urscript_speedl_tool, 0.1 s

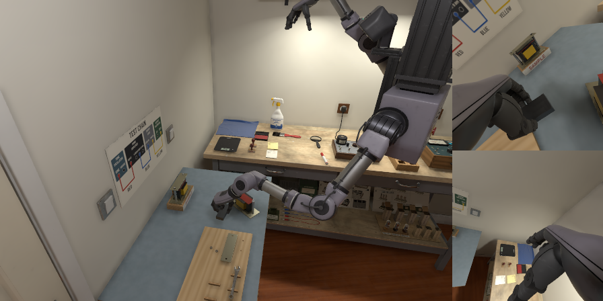R 343 130 1396, 0 100 0, -74 0 67, 96, tips 15 -12 123, 26 105 124, 5 106 125, -16 106 122, -40 102 103. L -26 870 947, 0 100 0, 94 0 -35, 30, tips 14 -26 124, 23 -70 125, 5 -70 125, -12 -42 57, -28 -40 52. Base. Camera 1857, -1 50 87, 100 2 0

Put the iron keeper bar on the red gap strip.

speedl(in_tool([0.000, 0.000, 0.000, 0.00, 0.00, 0.00]), a=5) # right
rq_move(0) # right
set_thumb([0.000, 0.000, 0.000]) # right
set_index([0.000, 0.000, 0.000]) # right
set_middle([0.000, 0.000, 0.000]) # right
set_ring([0.000, 0.000, 0.000]) # right
set_little([0.000, 0.000, 0.000]) # right
speedl(in_tool([0.091, 0.049, -0.036, 0.01, 0.00, -0.68]), a=5) # left
rq_move(216) # left
set_thumb([0.000, 0.000, 0.000]) # left
set_index([0.000, 0.000, 0.000]) # left
set_middle([0.000, 0.000, 0.000]) # left
set_ring([0.000, 0.000, 0.000]) # left
set_little([0.000, 0.000, 0.000]) # left
set_base([0.000, 0.000, 0.00])
